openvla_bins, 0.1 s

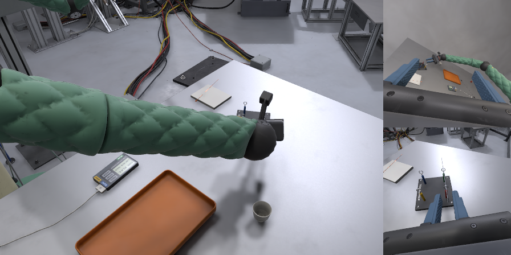R 199 -11 834, 31 -18 93, 95 -1 -31, 22. L -181 -634 984, 54 59 -60, -77 7 -63, 110. Camera 615, -5 -75 -66

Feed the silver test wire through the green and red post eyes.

127 128 126 128 128 128 61 128 128 128 128 128 128 255
